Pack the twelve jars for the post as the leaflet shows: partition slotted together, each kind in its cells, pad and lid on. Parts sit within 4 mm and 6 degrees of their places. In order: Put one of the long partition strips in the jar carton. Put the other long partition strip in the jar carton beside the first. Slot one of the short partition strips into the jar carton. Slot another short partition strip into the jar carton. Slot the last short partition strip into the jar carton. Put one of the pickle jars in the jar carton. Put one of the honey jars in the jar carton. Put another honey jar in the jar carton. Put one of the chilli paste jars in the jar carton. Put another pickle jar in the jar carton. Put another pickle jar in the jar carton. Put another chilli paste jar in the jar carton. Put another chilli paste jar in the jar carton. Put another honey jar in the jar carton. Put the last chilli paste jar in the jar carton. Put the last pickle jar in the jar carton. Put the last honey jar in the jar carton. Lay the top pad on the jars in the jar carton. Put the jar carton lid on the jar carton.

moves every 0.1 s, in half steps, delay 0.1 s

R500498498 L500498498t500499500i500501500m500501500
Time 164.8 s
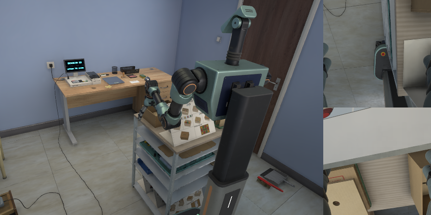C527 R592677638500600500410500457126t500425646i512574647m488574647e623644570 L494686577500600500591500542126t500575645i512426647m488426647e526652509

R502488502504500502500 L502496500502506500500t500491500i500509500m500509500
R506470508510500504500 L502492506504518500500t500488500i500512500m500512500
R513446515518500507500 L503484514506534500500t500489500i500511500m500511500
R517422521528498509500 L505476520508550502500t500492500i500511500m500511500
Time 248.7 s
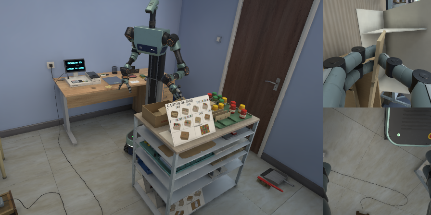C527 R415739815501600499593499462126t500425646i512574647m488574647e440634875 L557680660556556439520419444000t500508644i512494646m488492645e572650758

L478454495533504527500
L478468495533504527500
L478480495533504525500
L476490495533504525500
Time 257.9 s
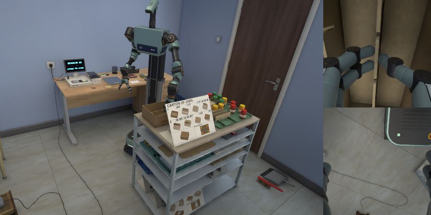C527 R415739815501600500593499462126t500425646i512574647m488574647e440634875 L532708638495600507556509418002t500509644i512490645m488490646e549640711

Lt500493497i500506498m500507497
Lt500486492i500511495m500512494
Lt500479488i500516493m500517491
Li500515493
Li500516493m500518492
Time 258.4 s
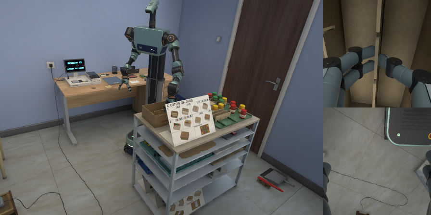C527 R415739815501600500593499462126t500425646i512574647m488574647e440634875 L532708638495600507556509418000t500507643i512492645m488492645e549640711

Lt500480488m500518491
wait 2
Lt500489495i500508497m500509496
Lt500500501i500501500m500501500
Lt500502500i500499500m500499500
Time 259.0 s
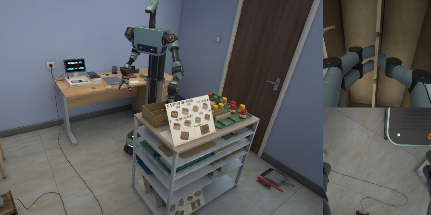C527 R415739815501600500593499462126t500425646i512574647m488574647e440634875 L532708638495600507556509418000t500508644i512491645m488491646e549640711

Lt500502500i500497500m500497500
Lt500502499
hold
Lm500499500
Lt500503501i500498500m500498500
L500488502t500504502i500497501m500497501
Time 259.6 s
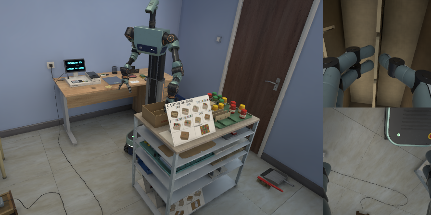C527 R415739815501600500593499462126t500425646i512574647m488574647e440634875 L532708638495600507556509418005t500511643i512489645m488488646e549640711

L500474502t500504502
L500454502t500503501i500498501
L500434502
L504426502500496500500m500499500
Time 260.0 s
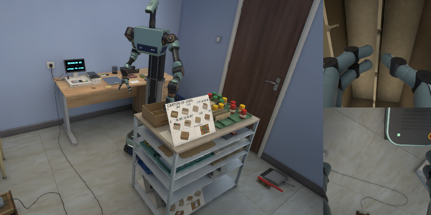C527 R415739815501600500593499462126t500425646i512574647m488574647e440634875 L532701638495600507556508418012t500515645i512486646m488486646e552639711

L512428504500490500500
L522444507500478500500
L534466507502458500500
L542484506502442500500
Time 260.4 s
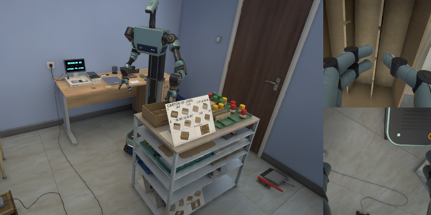C527 R415739815501600500593499462126t500425646i512574647m488574647e440634875 L535688638495600506566508426013t500516645i512486646m488485646e559637711

L544492506500434500500
L542496508500430500500
L540498508500428502500
L540498508500428502500
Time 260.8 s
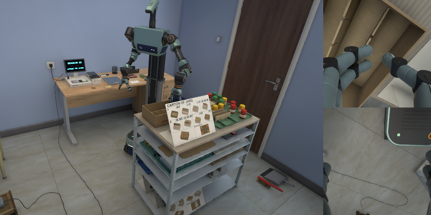C527 R415739815501600500593499462126t500425646i512574647m488574647e440634875 L544687639492600503594508468013t500516645i512486646m488485646e570633715

L538496508500430500500
L540498508500432500500
L542498508500434500500
L538498506500446500500
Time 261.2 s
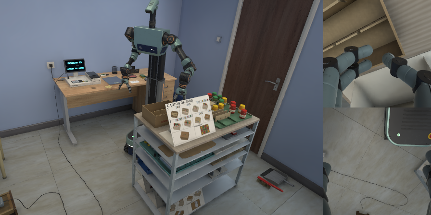C527 R415739815501600499593499462126t500425646i512574647m488574647e440634875 L553687640492600498598509519013t500516645i512486646m488485646e579629718

L532498505500460500500
L520498505500478500500
L508496502500490500500
hold
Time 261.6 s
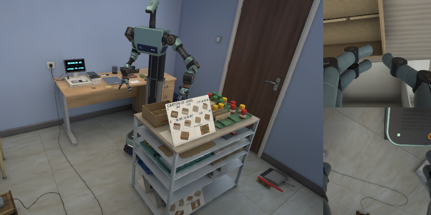C527 R415739815501600499593499462126t500425646i512574647m488574647e440634875 L559687641492600496590509544013t500516645i512486646m488485646e583627720

hold
L500498502 B499499501
B495494511
B488486528
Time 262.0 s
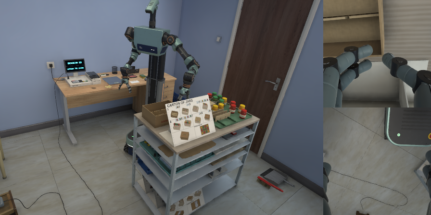C527 R415739815501600500593499463126t500425646i512574647m488574647e438634875 L560687641492600497589508545013t500516645i512486646m488485646e583627722

B481478542
B479476546
B482479539
B489488523
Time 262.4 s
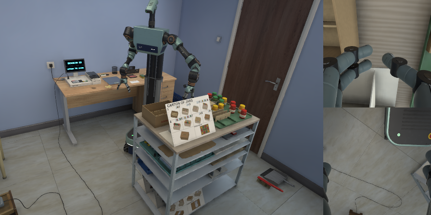C527 R409739817501600499597499474126t500425646i512574647m488574647e425634880 L575686663493600495583508555013t500516645i512486646m488485646e589626746

B500501510
B511515509
B520528518
B527538526
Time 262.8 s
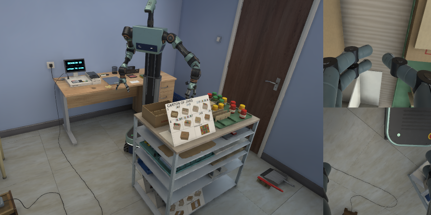C527 R410739813501600499598499479126t500425646i512574647m488574647e426634873 L582685666493600495581508559013t500516645i512486646m488485646e594627746

B530544531
B530544531
B527540528
B521531523
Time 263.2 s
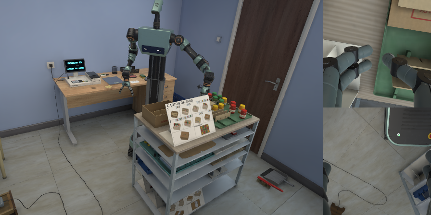C527 R426738787501600500599499487126t500425646i512574647m488574647e436634849 L611687656493600495575508566013t500516645i512486646m488485646e615627739

B513519515
hold
hold
hold
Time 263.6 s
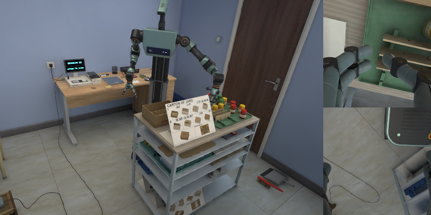C527 R433739778500600500600500491126t500425646i512574647m488574647e438634844 L622687654493600495572509568013t500516645i512486646m488485646e621626738

hold
hold
hold
hold
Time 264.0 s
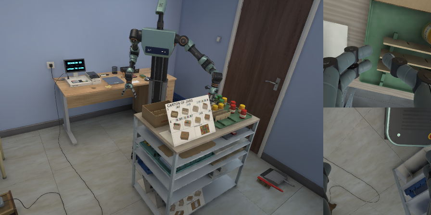C527 R432739779501600500600499491126t500425646i512574647m488574647e438634844 L621686655494600494573508568013t500516645i512486646m488485646e620627738

hold
hold
hold
L512498502500490500500
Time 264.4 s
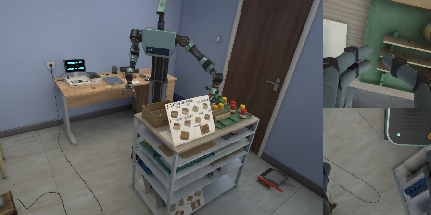C527 R432739779501600500600499491126t500425646i512574647m488574647e438634843 L621686655494600494572508568013t500516645i512486646m488485646e621627737

L526500501500478500500
L536500501500464500500
L542498502500450500500
L544498502500440500500
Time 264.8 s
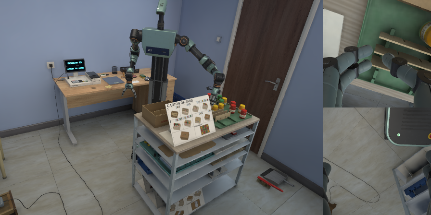C527 R432739779501600500600499491126t500425646i512574647m488574647e438634844 L627687655495600494557508582013t500516645i512486646m488485646e622624738

L544498502498434498500
L540498502498434498500
L542498502500434500500
L542498502500434500500
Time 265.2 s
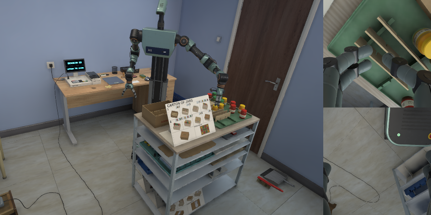C527 R432739779501600500600499491126t500425646i512574647m488574647e438634844 L637687655499600492511509599013t500516645i512486646m488485646e624622738

L542500502500434498500
L544504502500434498500
L546510502500436500500
L542524502500450500500
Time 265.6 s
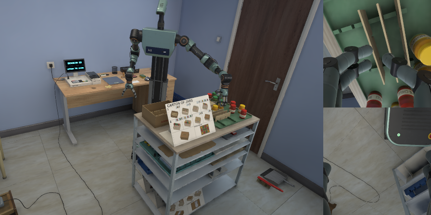C527 R432739779501600500600499491126t500425646i512574647m488574647e438634844 L648688655503600493462508592013t500516645i512486646m488485646e623621735

L534536501498466498500
L520542501498480498500
L506536500
L498520502
